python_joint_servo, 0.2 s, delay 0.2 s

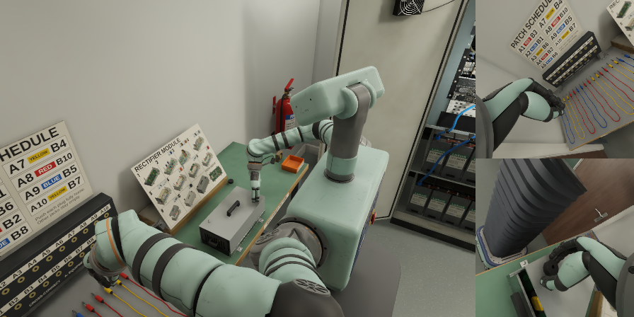R joints 40 64 -58 95 133 -81 -66, 361 -255 117, 1 0 -100, -40 92 0, 35, tips 12 15 104, 20 63 105, 5 63 106. L joints 48 145 -47 129 131 -50 35, 299 440 463, 0 0 -100, -99 -17 0, 0, tips 13 -35 104, 20 -41 105, 5 -41 105. Torso joints 414. Base. Camera -121 598 995, 46 -68 -57, -85 -53 -4
right.servo_j([0.690, 1.123, -1.012, 1.659, 2.315, -1.410, -1.159])
right.gripper.move(0.035)
right.move_thumb(0.012, 0.015, 0.104)
right.move_index(0.020, 0.063, 0.105)
right.move_middle(0.005, 0.063, 0.106)
left.servo_j([0.846, 2.529, -0.823, 2.244, 2.283, -0.879, 0.614])
left.gripper.move(0.000)
left.move_thumb(0.013, -0.035, 0.104)
left.move_index(0.020, -0.041, 0.105)
left.move_middle(0.005, -0.041, 0.105)
torso.move(0.414)
base.move(0.000, 0.000, 0.000)

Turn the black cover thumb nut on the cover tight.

right.servo_j([0.896, 0.932, -1.163, 1.501, 2.469, -2.021, -1.495])
right.gripper.move(0.036)
right.move_index(0.021, 0.063, 0.105)
left.servo_j([0.847, 2.530, -0.824, 2.245, 2.284, -0.879, 0.613])
left.move_thumb(0.013, -0.039, 0.103)
left.move_index(0.020, -0.040, 0.105)
left.move_middle(0.006, -0.040, 0.105)
